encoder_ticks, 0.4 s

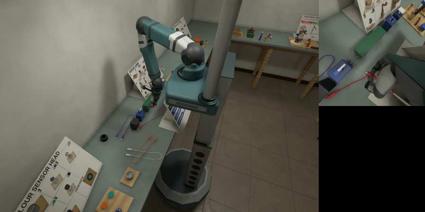R joints 23 74 127 -25 69, 319 -72 108, 8 58 -81, 1 -82 -58, 0, tips 19 36 106, 19 55 108, 7 45 63. Torso joints 943. Base. Camera -53 797 1043, 24 -68 -70, -94 -34 0
2314,2885,3493,1765,2833,0,19,36,106,19,55,108,7,45,63,943,0,0,2048

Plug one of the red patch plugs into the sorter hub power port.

2428,2991,3384,1764,2833,0,21,56,93,23,35,93,7,45,63,943,0,0,2048
